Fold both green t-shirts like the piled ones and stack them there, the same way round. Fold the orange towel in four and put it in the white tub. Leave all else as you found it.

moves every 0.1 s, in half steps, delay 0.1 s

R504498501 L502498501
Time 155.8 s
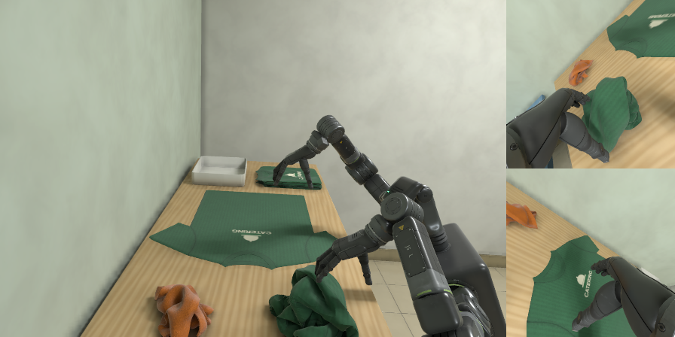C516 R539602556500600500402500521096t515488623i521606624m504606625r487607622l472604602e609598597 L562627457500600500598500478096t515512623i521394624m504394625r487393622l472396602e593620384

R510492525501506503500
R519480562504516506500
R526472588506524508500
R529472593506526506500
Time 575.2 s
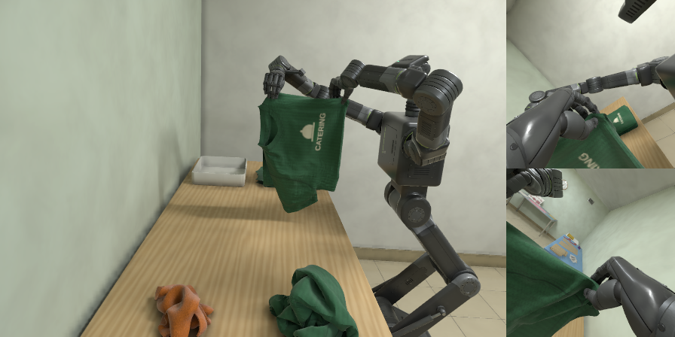C516 R525537627487585449493448415002t515542623i516560626m503558625r487553622l473554610e588544710 L589537623500585553499553415000t519456622i529442626m503442625r487448622l473447609e626518512

hold
hold
hold
R504496501 L506498502
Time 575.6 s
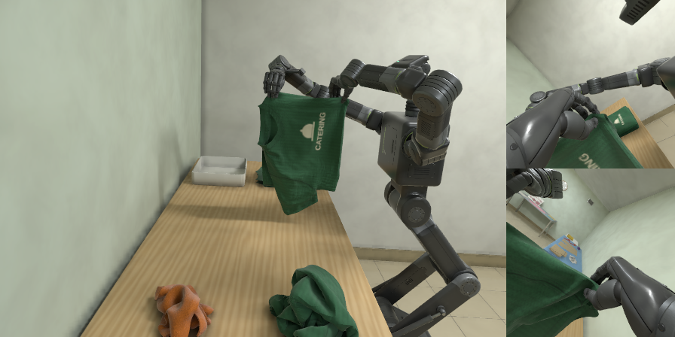C516 R525537627487585448494447415002t515542623i516560626m503558625r487553622l473553610e588544710 L589537623500585553499553415000t519456622i529442626m503442625r487448622l473447609e626518512

hold
hold
hold
hold
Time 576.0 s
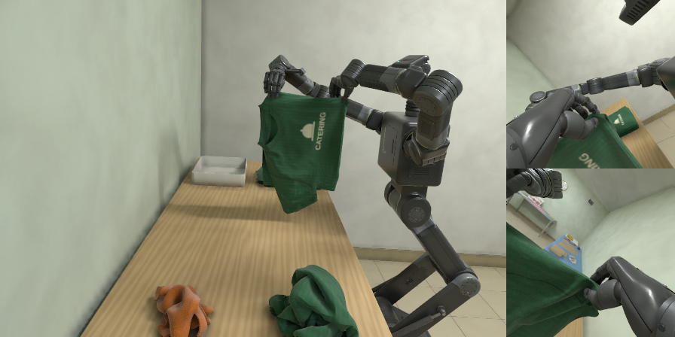C516 R525537627487585448494447415003t515542623i516560626m503558625r487553622l473553610e588544710 L589537623500585553499553415000t519456622i529442626m503442625r487448622l473447609e626518512

R504488501e491514495 L506490502e494498498
R506472500e479528480 L506474502e489490496
R504456501e476522466 L506456502e487478495
R502448501e479506457 L504448501e486470497
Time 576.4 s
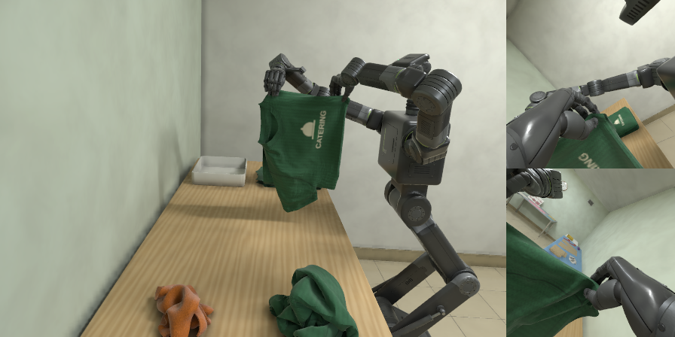C516 R526534628487585448494447415003t515542623i516560626m503558625r487553622l473553610e586547708 L589535623500585553499553415000t519456622i529442626m503442625r487448622l473447609e625517511

R501444503e484492454 L502446501e488468498
R502450501e489486460 L502450501e488470498
R499460502e491488465 L502458501e484474497
R501474503e492496470 L502474501e483482494
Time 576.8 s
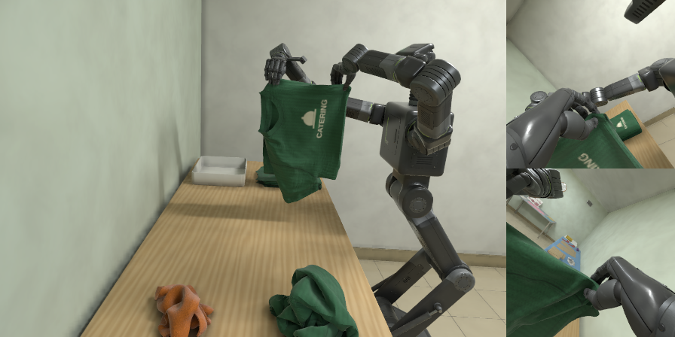C516 R526524628487584448493447415003t515542623i516560626m503558625r487553622l473553610e582546699 L589524623500585553499553415000t519456622i529442626m503442625r487448622l473447609e622510511

Re493506476 Le487496495
R502498501
hold
hold
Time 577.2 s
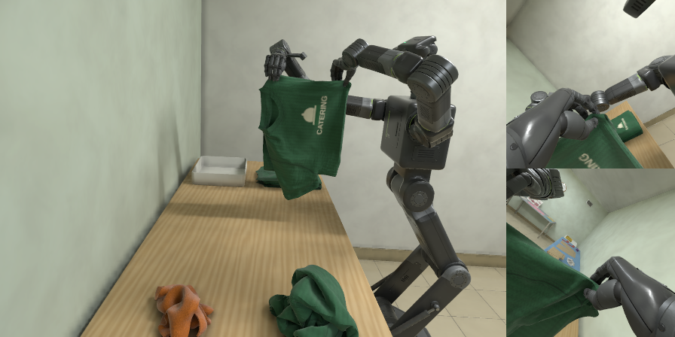C516 R525521628487585448493447415003t515542623i516560626m503558625r487553622l473553610e581546695 L589521623500585553499553415000t519456622i529442626m503442625r487448622l473447609e620509510

hold
hold
hold
hold
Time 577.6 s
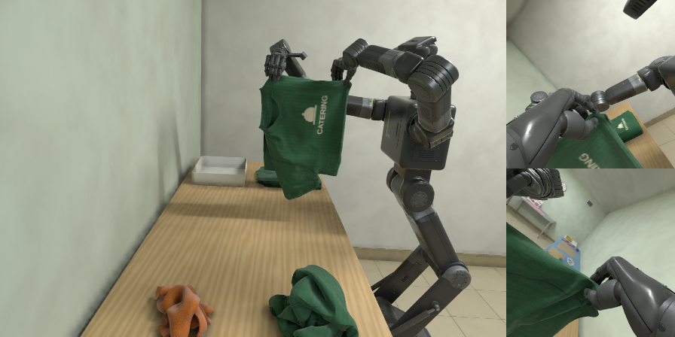C516 R526521628487585448494447415003t515542623i516560626m503558625r487553622l473553610e581546695 L589521623500585553499553415000t519456622i529442626m503442625r487448622l473447609e620509510

hold
hold
hold
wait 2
B500498500
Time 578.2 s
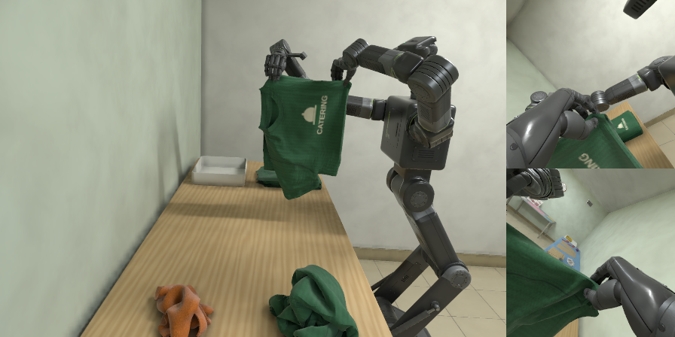C516 R525521627487585448494447415003t515542623i516560626m503558625r487553622l473553610e581546695 L589521623500585553499553415000t519456622i529442626m503442625r487448622l473447609e620509510

B500492500
B500485500
R502498511498502499500 B500478500
B501471500
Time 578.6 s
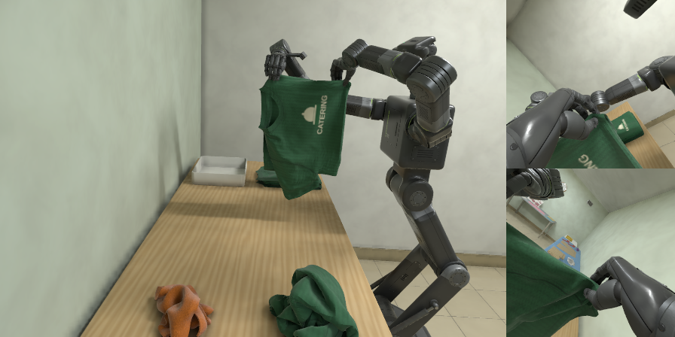C516 R526521631487585449494448415003t515542623i516560626m503558625r487553622l473553610e581546698 L589521626500584554499554416000t519455622i529442626m503442625r487448622l473447609e620508513

B501464500
R502496505 B500459500
B500454500
B501450500
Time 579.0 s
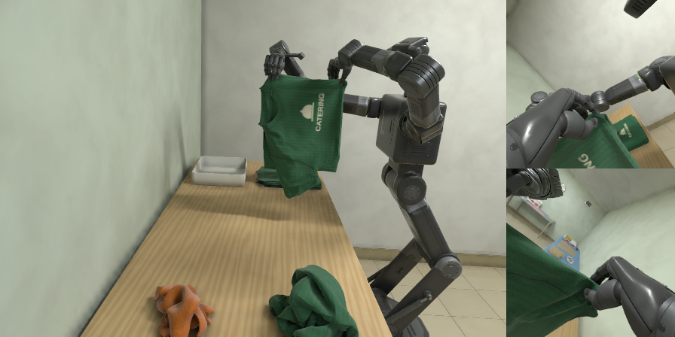C516 R526521649487584448493447416003t515542623i516560626m503558625r487553622l473553610e582546714 L590521644500585553499553415000t519456622i529442626m503442625r487448622l473447609e620508529

B501445501
L502498505 B501441501
B501437500
B501436500
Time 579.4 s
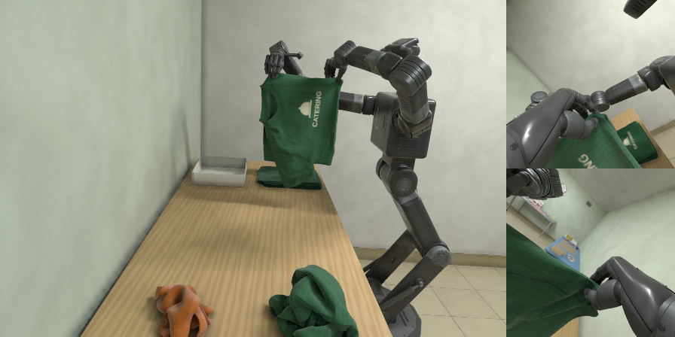C516 R527521669487585448493447415003t515542623i516560626m503558625r487553622l473553610e582546737 L591521665500585553499553415000t519456622i529442626m503442625r487448622l473447609e622508552

B500434500
B500434500
B501434500
B501434501
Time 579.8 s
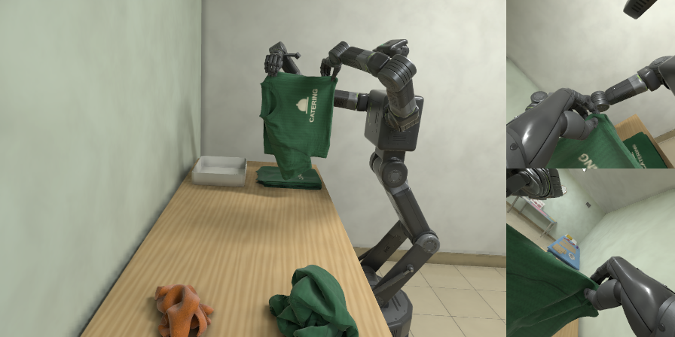C516 R528521702487584448493447416003t515542623i516560626m503558625r487553622l473553610e583546766 L592521698500585553499553415000t519456622i529442626m503442625r487448622l473447609e623509581

B501435501
B501438500
B501441500
B500445500
